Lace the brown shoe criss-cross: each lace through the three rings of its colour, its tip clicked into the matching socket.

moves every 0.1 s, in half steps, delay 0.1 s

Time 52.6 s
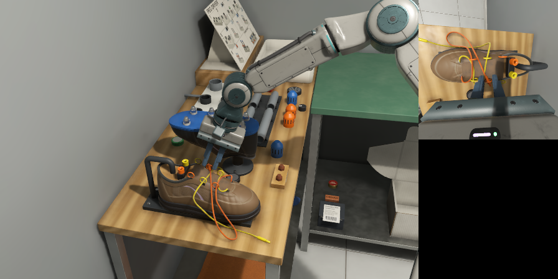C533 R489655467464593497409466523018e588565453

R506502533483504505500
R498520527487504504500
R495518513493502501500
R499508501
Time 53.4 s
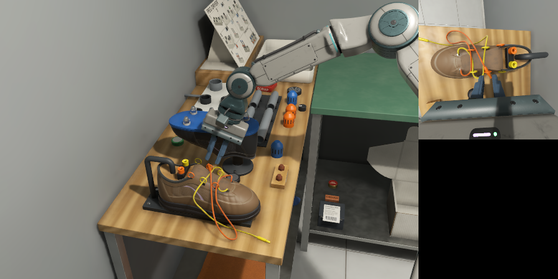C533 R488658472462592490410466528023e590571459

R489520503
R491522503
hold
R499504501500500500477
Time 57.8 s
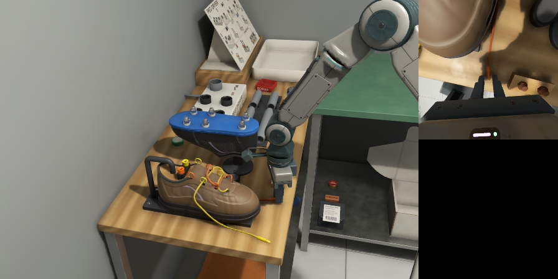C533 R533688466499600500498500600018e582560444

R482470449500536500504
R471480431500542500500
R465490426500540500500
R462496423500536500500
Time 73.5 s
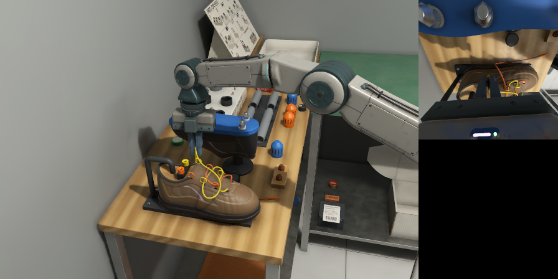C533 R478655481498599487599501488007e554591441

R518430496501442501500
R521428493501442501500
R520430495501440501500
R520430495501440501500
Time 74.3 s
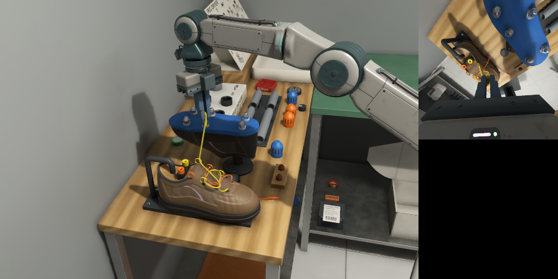C533 R487625479505600492572503570007e558580438

R499470493501440501500
R487498493501440501500
R479522492501442501500
R469544491501442501500
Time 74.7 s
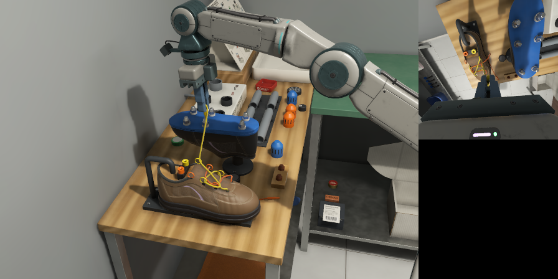C533 R485623477506600496535502594007e556582437

R462558489501440501500
R461562488503442503500
R461558485503446503500
R462558478501458501500
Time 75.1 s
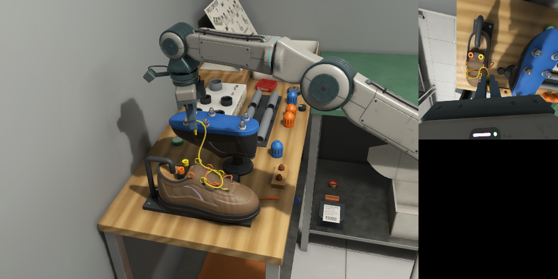C533 R476636474505600500492501600007e551589435

R462560475501472501500
R471554478501484501500
R483540485
R492522494500498500500
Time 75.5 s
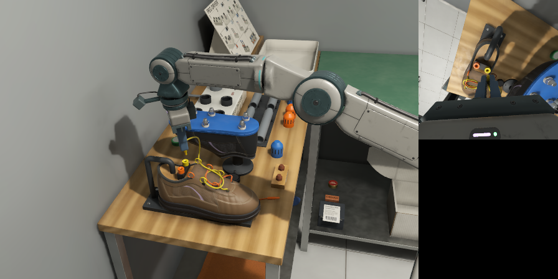C533 R470648470505600501478500598007e547594433

hold
hold
hold
hold
R500506500
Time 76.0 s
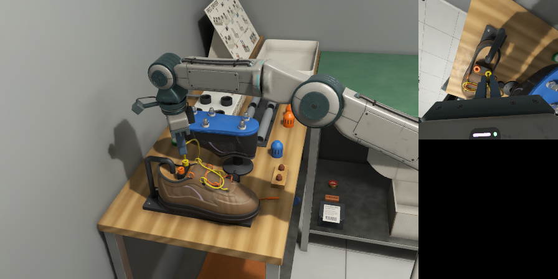C533 R470648470505600501477500597007e547595433

R500512500
R501514501
R501512501
R500510500
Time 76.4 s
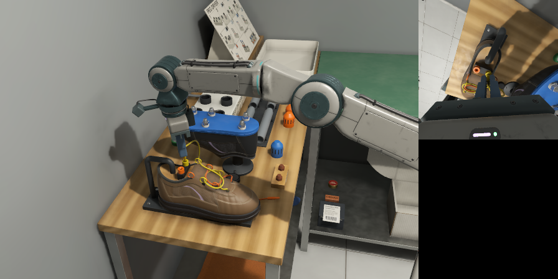C533 R470651470505600501478500597007e547595433

R500510500
R500510500
hold
hold
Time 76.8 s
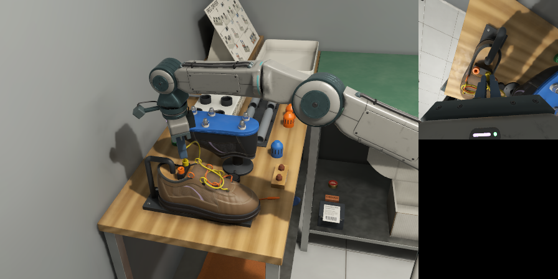C533 R470651470505600501478500597007e547594433

R500512500
R500516500e505504509
R500520500
R500526500
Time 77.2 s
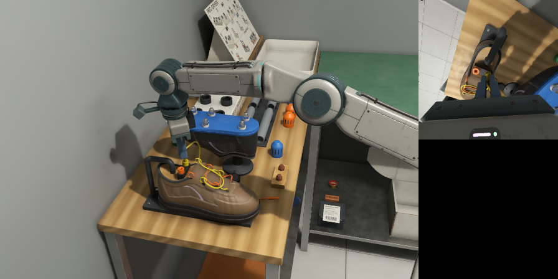C533 R470652470504600502478499597007e548594434

R500530500
R500530500
hold
hold
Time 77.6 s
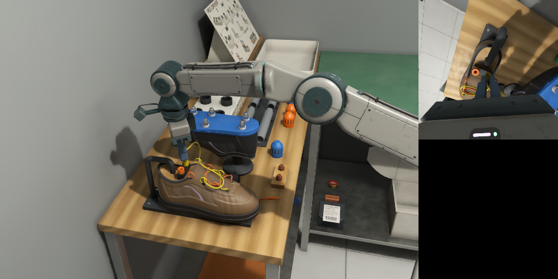C533 R470653470504600502478499597007e548594434

R500512500
R500500500
R500496500
hold
hold
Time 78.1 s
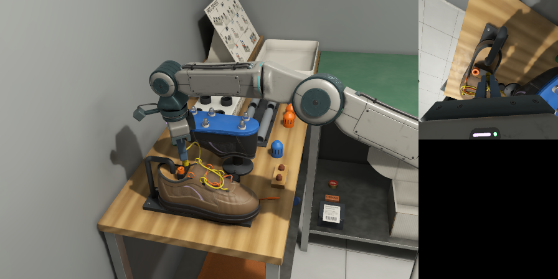C533 R470653470505600501478500597007e548595434

R500496500500500500513
hold
hold
hold
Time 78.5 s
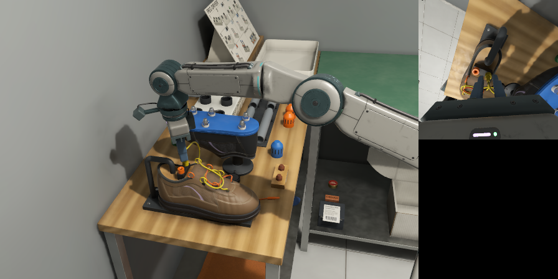C533 R470652470505600501477500597020e548595434

R500492500
R500472500
R501456499
R509448497
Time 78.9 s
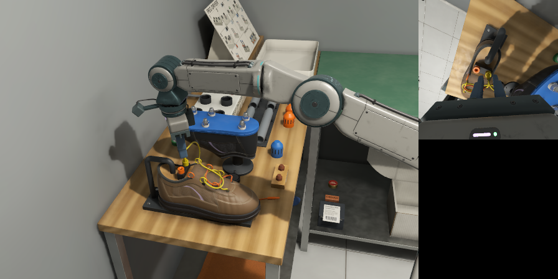C533 R470646470505600501478500597020e547595433

R521458496500502500500
R541480494500504503500
R554496493
R567502492499504501500
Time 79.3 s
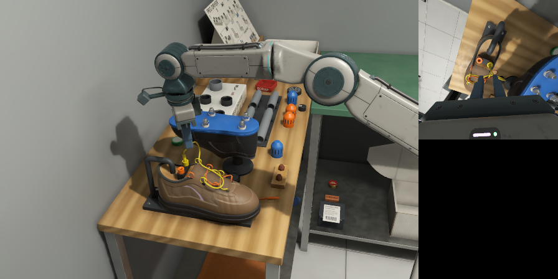C533 R478642469504600501479499598020e556579435

R578506489499506501500
R588510488499506501503
R592516490499506501500
R589526492500506500500
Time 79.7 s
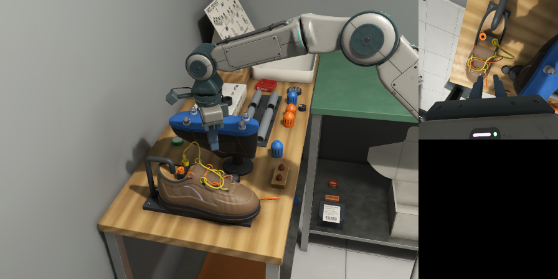C533 R495644467502600501484500599023e572561434

R584536495500506500500
R581546498499506501500
R575552500499506501500
R571558502499506501500
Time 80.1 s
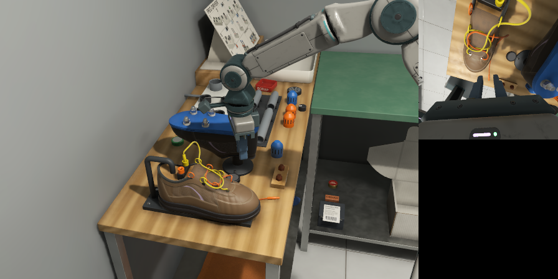C533 R513653466501600501488500599023e582553433

R562566502499506501500
R551574501500506500500
R538580502500504500500
R524586499500504500500
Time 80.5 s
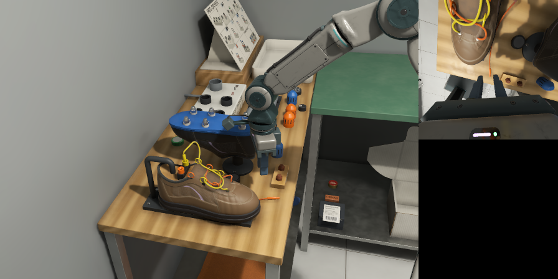C533 R525672467500600500493500600023e584554436

R513590499
R503580500500502500500
R500560500
R501536501
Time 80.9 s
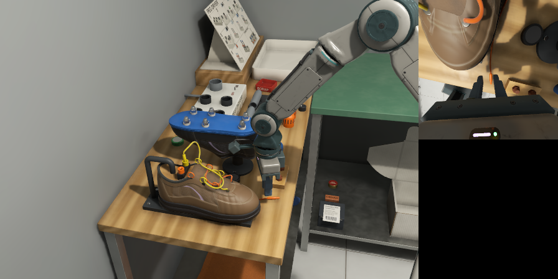C533 R526686467501600500494500600023e578561441

R501516499
hold
hold
hold
R496510507500504500500
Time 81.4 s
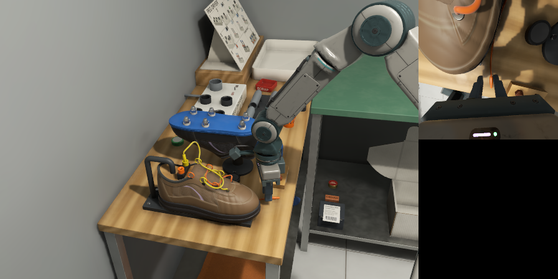C533 R526688466500600500494500600023e577563442

R493520513500506500500
R494524511
R498520504
hold
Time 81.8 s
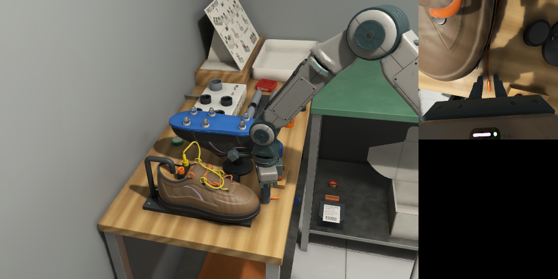C533 R525692468501600500497500600023e575566444

R500504500501500501477
hold
R501502501500500500500
hold
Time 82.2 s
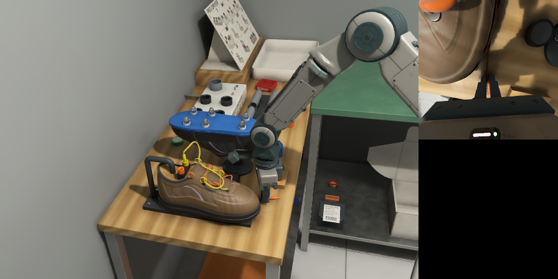C533 R525693468500600501497499600007e575566444

R500498500500502500500
R494482503500514503500
R487460504500528506500
R483438505500540508500
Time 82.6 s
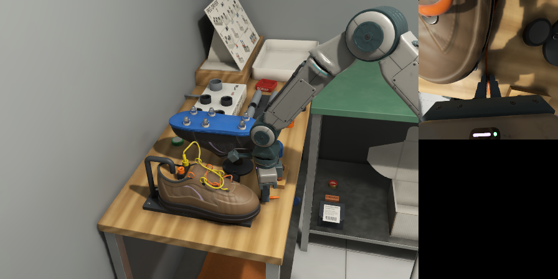C533 R524689469498600500508500600007e576564442

R477424508498550510500
R471426511498554510500
R467434515500554511500
R463442516500554511500
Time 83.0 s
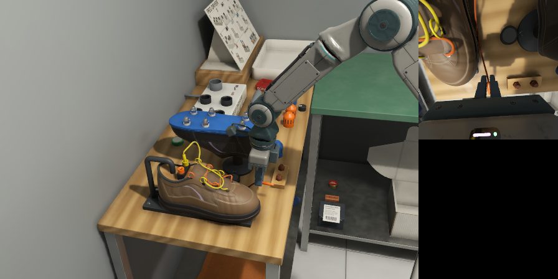C533 R519675471492600501540502591007e579556436

R461448517500556511500
R458452520500556511500
R457454522500556511500
R457452522500554511500
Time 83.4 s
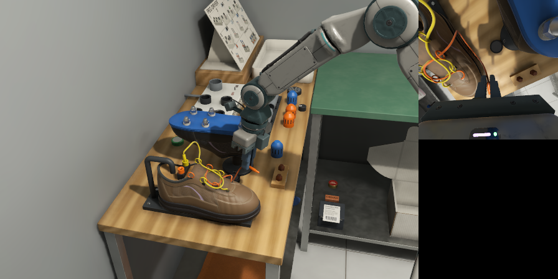C533 R509662475484599506577508563007e578554431

R456452520500554511500
R457454519500556511500
R457460516500556511500
R460468507500556511500
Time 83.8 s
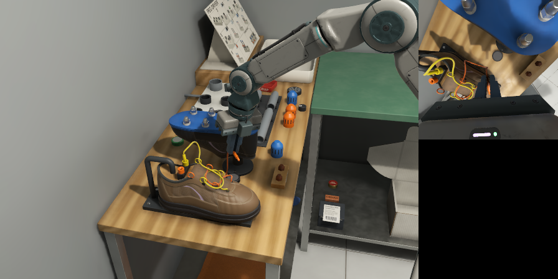C533 R501654479480597512594515531007e573554425

R462476498501556510500
R465486486501554510500
R468496478500554511500
R471506470501556513500
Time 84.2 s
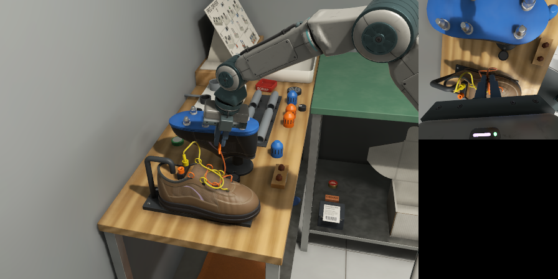C533 R492649477480596521596524486007e567555417

R473510465501556513500
R473514463501552510500
R473516465500546508500
R474522467498536507500
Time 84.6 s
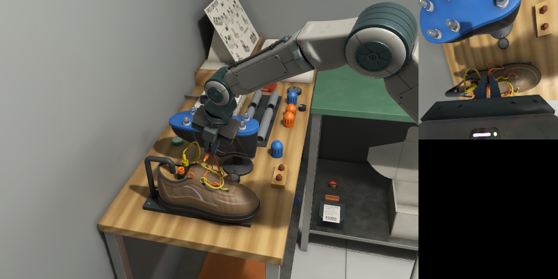C533 R486652469482594529581531451007e560558406

R474522470500524506500
R485514481500512503500
hold
hold
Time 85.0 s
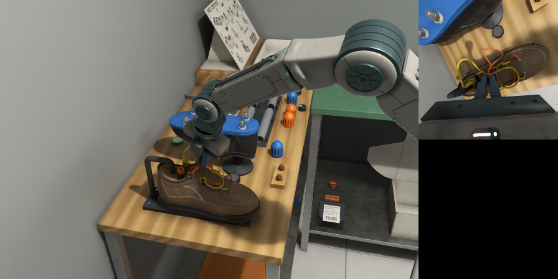C533 R482655465483594531574532441007e557561402

hold
hold
hold
R494506500500494500500
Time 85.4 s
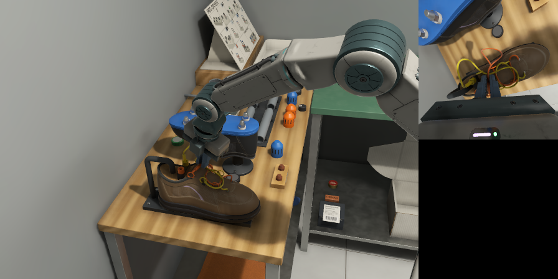C533 R482655465483594530575532442007e557561402

R489512497500488503500
R485512493498482504500
R485506490497478503500
R485504487496474504500
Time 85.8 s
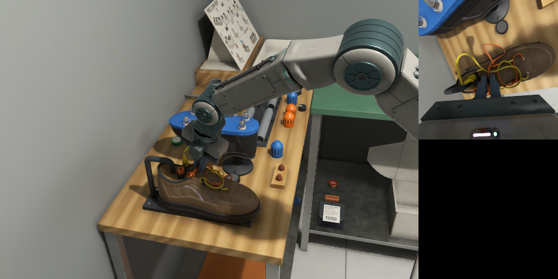C533 R479657463478594527581533451007e557561405

R485504487496474504500
R485506487497478503500
R485506487497482503500
R490504493499488501500
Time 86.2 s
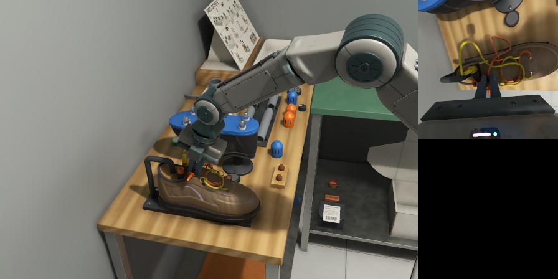C533 R476658460471594520587534465007e559561410

R497502497500496500511
R500502500500500500500
hold
hold
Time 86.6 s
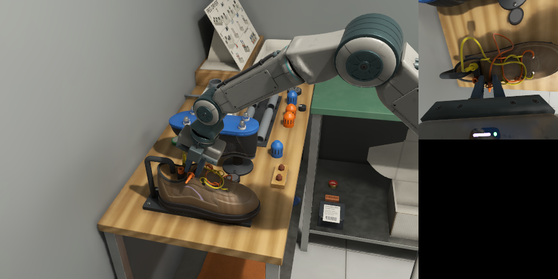C533 R476658460471594520588534466018e559561410

R501502499
R506490497
R510476496
R511462495e521478496
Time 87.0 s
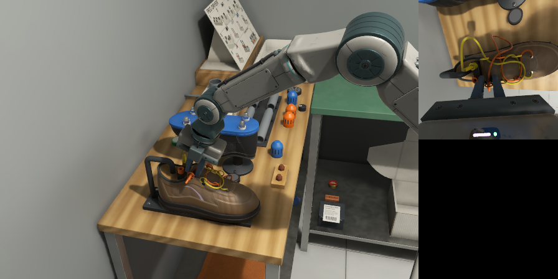C533 R477655459471594520588534466018e561559409

R509464486504500499500e519478488
R498480474513496496500e501490463
R487500463519494493500e484502446
R484516468514496495500e478512460
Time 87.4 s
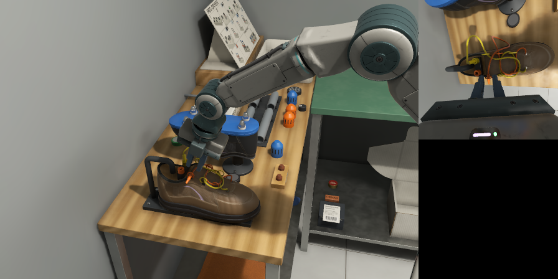C533 R476652453473592528590535472018e561557403

R488522487507500496500
R494516500
hold
hold
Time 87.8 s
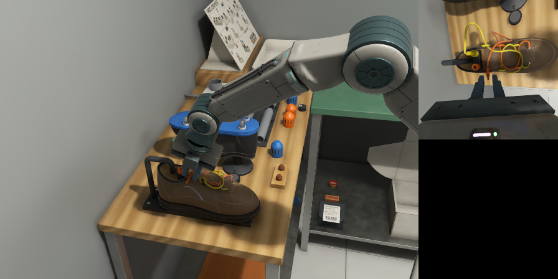C533 R475655452474592530590534472018e559559400

hold
R500502500488492511500
R500504500477486519500
R504502504471486522500
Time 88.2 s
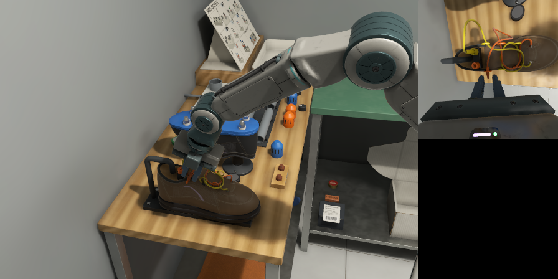C533 R475655453465592518588539474018e562557407

R501502501470484523500
R499502499470484523500
R500500500473486521500
R500500500483490514500
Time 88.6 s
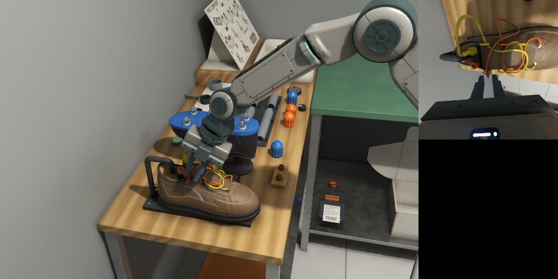C533 R475656453451587497585546474018e571556426

hold
R500500497
hold
hold
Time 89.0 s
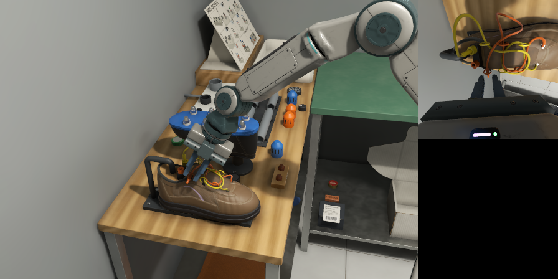C533 R475656453449586494584548475018e573557429

R496506501
R492512500
R492516500
R493514501
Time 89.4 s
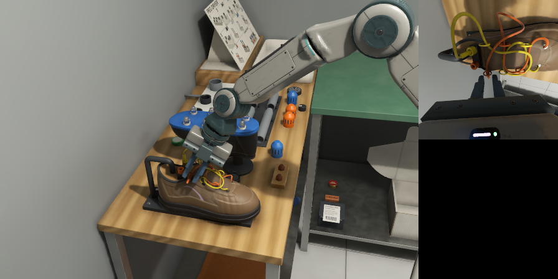C533 R473658453450586494584548474018e571558429

R496508501
hold
hold
R500500500500500500482
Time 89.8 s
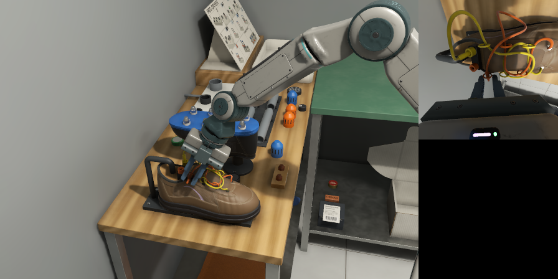C533 R473659453449586494584548475018e570559430

hold
hold
hold
R499500499
